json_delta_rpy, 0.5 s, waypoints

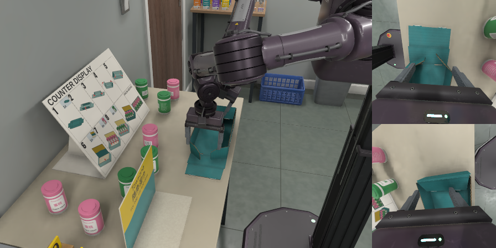R 435 -85 65, 34 -5 -94, -93 14 -34, 76. L 437 140 62, 1 -1 -100, 100 -2 1, 95. Base. Camera 295 965 712, 20 -80 -57, -97 -24 0

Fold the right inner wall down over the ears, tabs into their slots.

{"right": {"position": {"x": -6.4, "y": -8.6, "z": -8.8}, "rotation": {"roll": -0.9, "pitch": -3.9, "yaw": -3.5}, "grip": 0.82}, "left": {"position": {"x": -4.7, "y": 0.6, "z": -8.9}, "rotation": {"roll": 0.1, "pitch": 0.5, "yaw": 0.0}, "grip": 0.82}, "base": {"forward": 0.0, "left": -0.1, "turn_left": 0.0}}
